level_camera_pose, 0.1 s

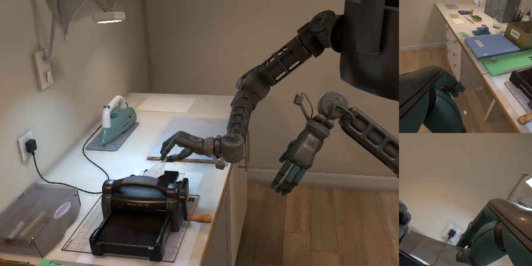R -145 672 1289, -80 59 12, -58 -81 9, 0, tips 15 37 125, 21 49 125, 4 47 125, -13 47 122. L 184 613 1060, -49 82 29, 30 -16 94, 96, tips 15 12 123, 21 -106 124, 4 -106 125, -13 -107 122. Base. Camera 824, -2 42 91, 100 5 0
R464668572420559512442419509000t500500500i500500500m500500500r500500500 L546653515451582529530484594096t500500500i500500500m500500500r500500500 B500500500

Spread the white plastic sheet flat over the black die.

R465674571420559512442419509000t500504499i500498499m500499499
